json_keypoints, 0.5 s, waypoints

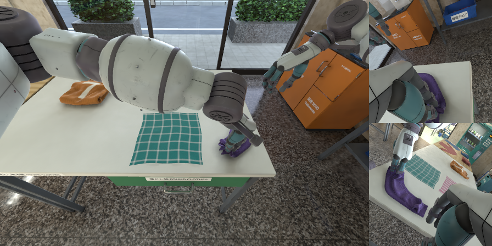R 743 -377 937, 0 1 -100, -3 100 1, 31, tips 21 32 153, 30 83 155, 6 84 154. L 518 -164 849, -8 12 -99, -58 80 14, 0, tips 20 -47 154, 30 -64 155, 6 -62 153. Base. Head 0 48. Camera 245 0 1275, 67 0 -74, 0 -100 0
{"right": {"points": [742.4, -377.6, 1056.6, 743.4, -402.4, 936.4, 741.7, -351.5, 936.7], "thumb": [21.1, 32.2, 153.0], "index": [29.6, 83.2, 154.6], "middle": [5.5, 83.9, 154.4]}, "left": {"points": [527.5, -178.3, 967.3, 512.2, -156.2, 849.9, 523.8, -172.3, 847.1], "thumb": [20.2, -47.1, 153.9], "index": [29.8, -64.2, 155.4], "middle": [6.2, -62.5, 153.4]}, "base": [0.0, 0.0, 0.000], "head": [0.003, 0.838]}

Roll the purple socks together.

{"right": {"points": [742.4, -378.0, 1056.4, 743.3, -402.7, 936.3, 741.7, -351.9, 936.6], "thumb": [21.1, 32.3, 153.0], "index": [30.0, 83.5, 154.2], "middle": [5.8, 84.3, 153.8]}, "left": {"points": [536.5, -190.0, 969.0, 515.6, -160.5, 854.1, 527.0, -176.3, 849.7], "thumb": [25.8, -82.9, 138.2], "index": [28.4, -39.8, 144.5], "middle": [6.8, -53.2, 148.5]}, "base": [0.1, 0.1, 0.000]}
